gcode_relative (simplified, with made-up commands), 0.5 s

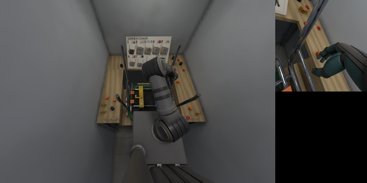R 496 -164 211, -8 -3 -100, 47 -88 -1, 26, tips 13 20 104, 20 59 106, 5 59 105. Base. Head 0 62. Camera 4 159 912, 47 0 -88, 0 -100 0

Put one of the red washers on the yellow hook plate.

G91 G1 X50.2 Y-83.9 Z27.1 A0.1 B-1.1 C17.4 S25.9
